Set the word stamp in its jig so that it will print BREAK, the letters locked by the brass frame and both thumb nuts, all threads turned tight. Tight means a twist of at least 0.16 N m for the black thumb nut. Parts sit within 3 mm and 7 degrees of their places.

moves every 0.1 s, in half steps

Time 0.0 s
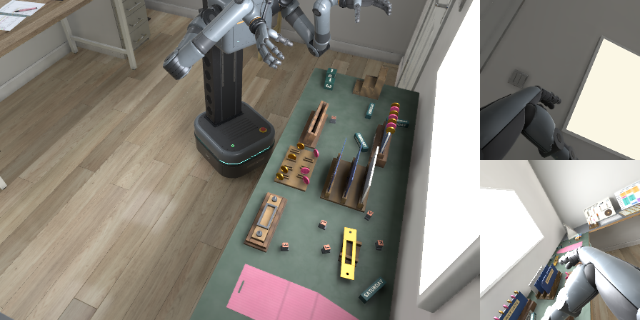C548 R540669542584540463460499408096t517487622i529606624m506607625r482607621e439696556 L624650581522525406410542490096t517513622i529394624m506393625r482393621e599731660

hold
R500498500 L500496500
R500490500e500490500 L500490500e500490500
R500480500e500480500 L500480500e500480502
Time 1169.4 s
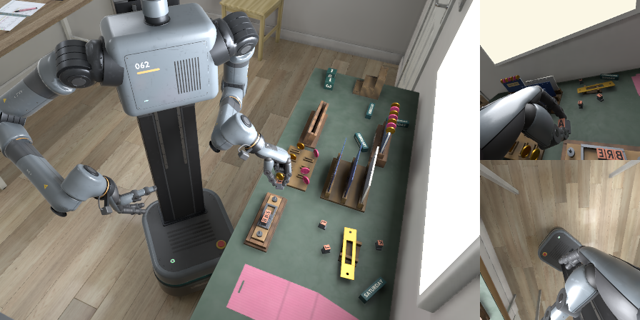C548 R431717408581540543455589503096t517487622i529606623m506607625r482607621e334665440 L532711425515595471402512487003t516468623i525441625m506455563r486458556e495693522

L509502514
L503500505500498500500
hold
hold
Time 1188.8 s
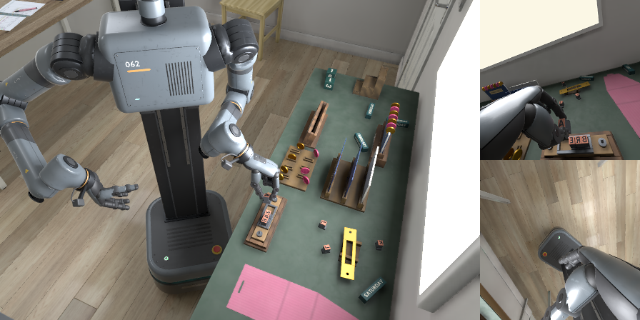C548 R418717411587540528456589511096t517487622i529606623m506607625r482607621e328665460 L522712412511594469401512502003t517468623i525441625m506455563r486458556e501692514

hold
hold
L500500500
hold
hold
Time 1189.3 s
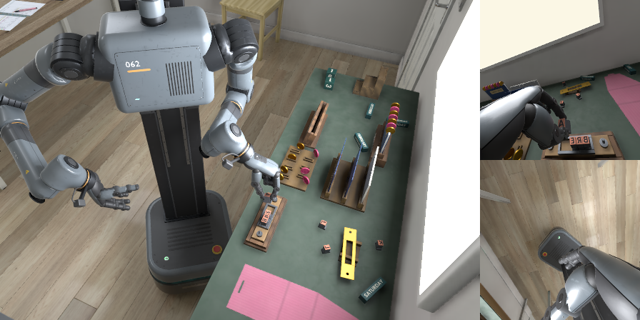C548 R418717410587540529456589511096t517487622i529606623m506607625r482607621e328665460 L522712412511594469401512502003t517468623i525441625m506455563r486458556e501692514

hold
L492498492500504500500
L484496483500506500500
L481500480500506500500
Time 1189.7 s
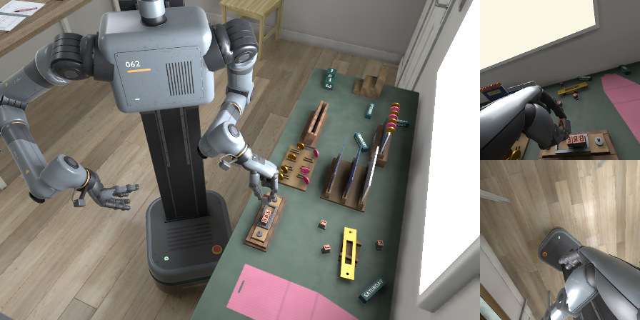C548 R418717411587540528456589511096t517487622i529606623m506607625r482607621e328665460 L520711410510594468401512505003t517468623i525441625m506455563r486458556e501693512

L481502480500508500500
L489502488
L497500497
hold
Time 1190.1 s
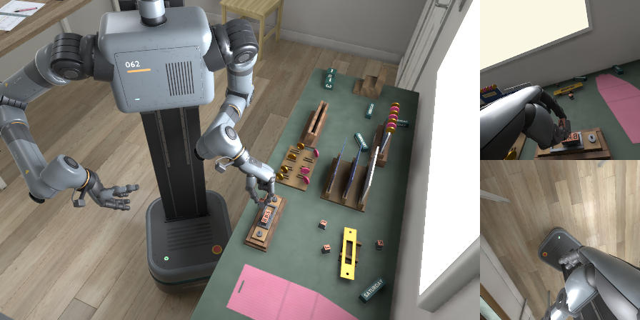C548 R418717411587540528456589511096t517487622i529606623m506607625r482607621e328665460 L518712407509594468401512508003t517468623i525441625m506455563r486458556e501694510

L500500500
B500500502
B500500512
B500500529
R502500500 B500500546
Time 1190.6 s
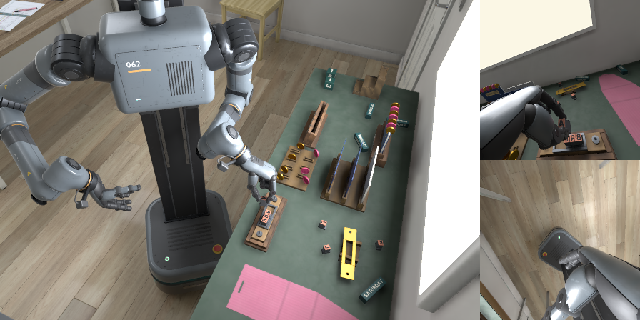C548 R420717410586540532456589509096t517487622i529606623m506607625r482607621e329665456 L520712410510594469401512504003t517468623i525441625m506455563r486458556e500694512

L502500502 B500500552
B500500547
B500500532
hold
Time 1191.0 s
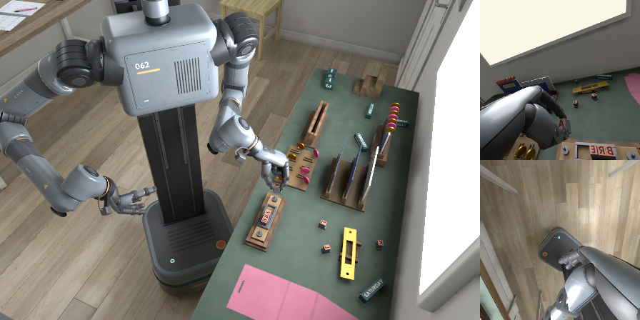C548 R432717408581540543454589503096t517487622i529606623m506607625r482607621e334665440 L530712422514594470401512490003t517468623i525441625m506455563r486458556e495694521

L498500498
hold
hold
hold
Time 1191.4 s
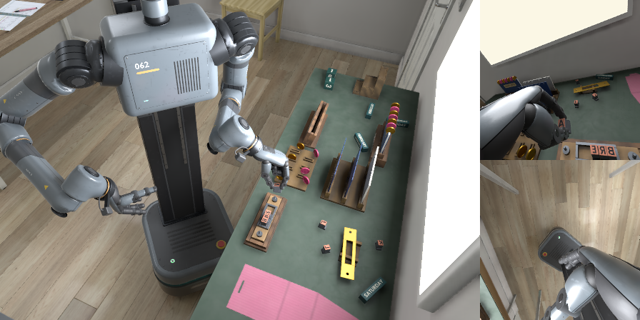C548 R431717408581540543455589503096t517487622i529606623m506607625r482607621e334665440 L530712422515594470401512491003t517468623i525441625m506455563r486458556e495694520

hold
hold
L500500502
L507498511500496500500
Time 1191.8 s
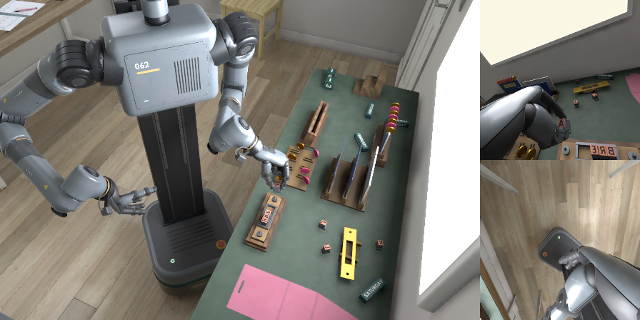C548 R431717408581540543455589503096t517487622i529606623m506607625r482607621e334665440 L530712422515594470401512490003t517468623i525441625m506455563r486458556e495694520

L513496520500494502500
L516498525500492500500
L516502523502492498500
L509502514
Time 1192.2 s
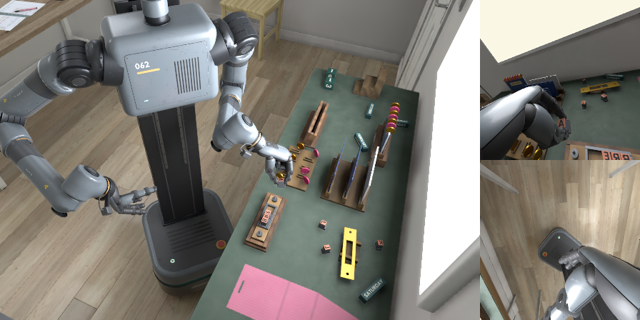C548 R431717408581540543455589503096t517487622i529606623m506607625r482607621e334665440 L533712427516594472402513485003t517468623i525441625m506455563r486458556e494692523

hold
hold
hold
B500500495
B500500480
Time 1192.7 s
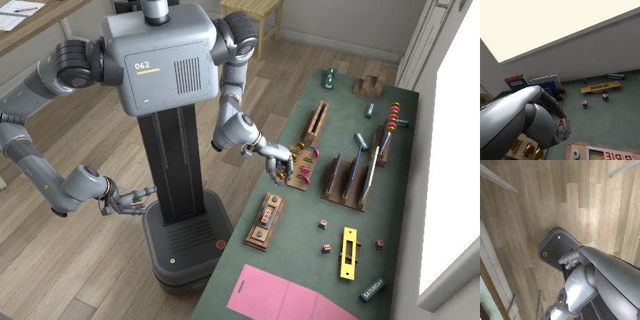C548 R431717408581540543455589503096t517487622i529606623m506607625r482607621e334665441 L533712427517594472402513485003t517468623i525441625m506455563r486458556e494692524

B500500461
R498500500 L498500498 B500500449
B500500449
R498500500 B500500460
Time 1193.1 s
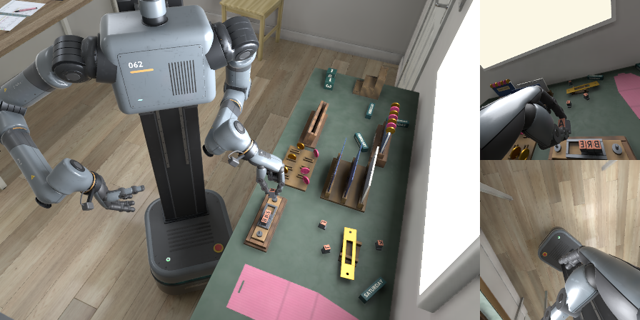C548 R421717410586540532455589509096t517487622i529606623m506607625r482607621e329665455 L525712415513594470401513499003t517468623i525441625m506455563r486458556e499692516

B500500478
hold
R504500499 L502500502
L502500502
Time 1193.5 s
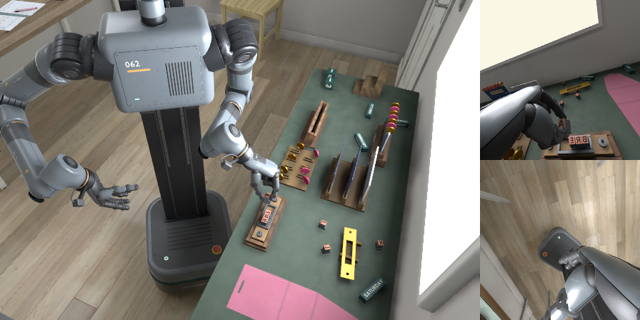C548 R418717411587540528456589511096t517487622i529606623m506607625r482607621e328665460 L522712412511594469401513503003t517468623i525441625m506455563r486458556e500692514

hold
hold
hold
L492498492500504500500
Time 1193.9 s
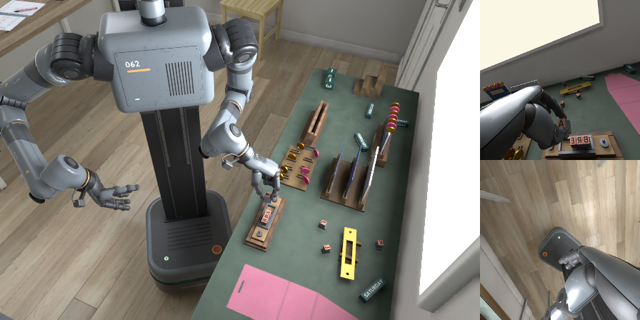C548 R418717410587540528456589511096t517487622i529606623m506607625r482607621e328665460 L522712412511594469401513502003t517468623i525441625m506455563r486458556e500692514

L484496483500506502500
L481500478500508502500e514508480
L481502480498508500500e521506485
L489502488
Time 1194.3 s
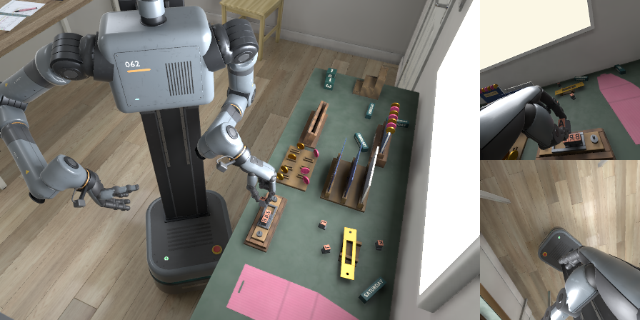C548 R418717410587540528456589511096t517487622i529606623m506607625r482607621e328665460 L518712408509594468401512508003t517468623i525441625m506455563r486458556e502693510

hold
hold
hold
B500500505
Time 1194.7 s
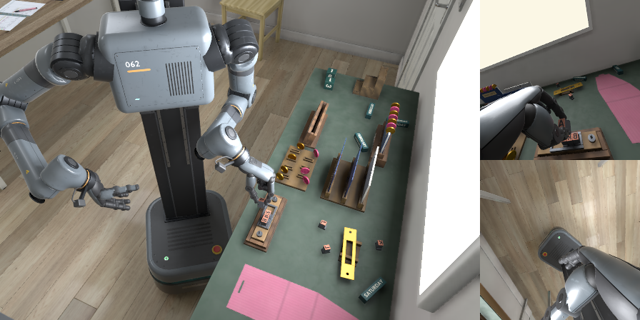C548 R418717410587540528456589511096t517487622i529606623m506607625r482607621e328665460 L518712408509594468401512508003t517468623i525441625m506455563r486458556e503694510

B500500519
B500500538
R502500500 L502500502 B500500551
B500500552
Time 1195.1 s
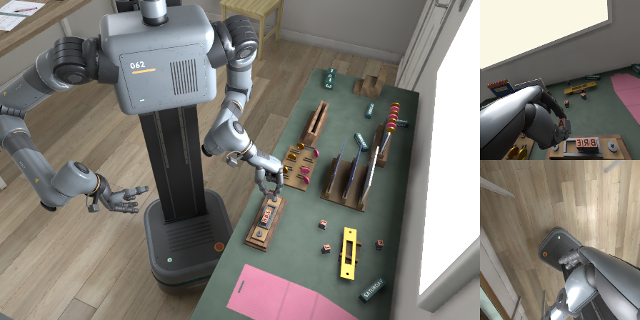C548 R427717408583540538455589506096t517487622i529606623m506607625r482607621e331665449 L526712417513594469401512496003t517468623i525441625m506455563r486458556e500694516

B500500541
L500500500 B500500521
hold
L498500498
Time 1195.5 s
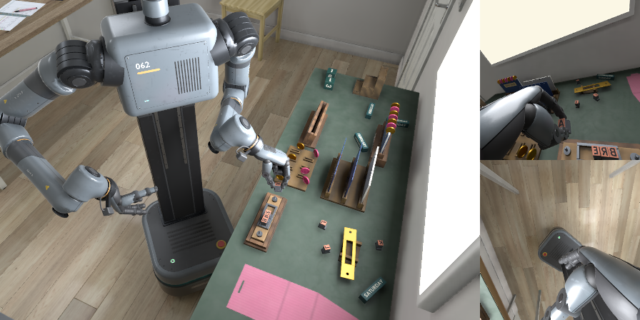C548 R432717408581540543455589503096t517487622i529606623m506607625r482607621e334665440 L530712422514594470401512490003t517468623i525441625m506455563r486458556e497694521

hold
hold
hold
hold
hold
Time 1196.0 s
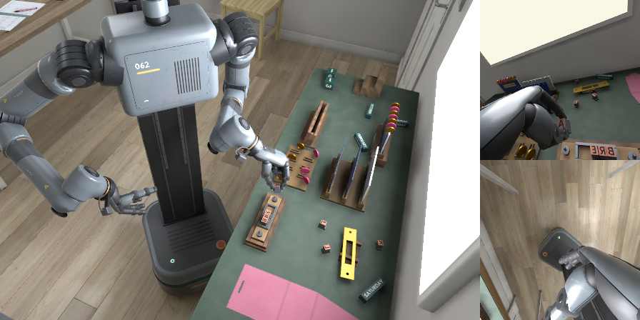C548 R431717408581540543455589503096t517487622i529606623m506607625r482607621e334665440 L530712422514594470401512491003t517468623i525441625m506455563r486458556e497694520

L507498511500496500500
L513496520502494502500
L516498525500492500500
L516502523500492498500
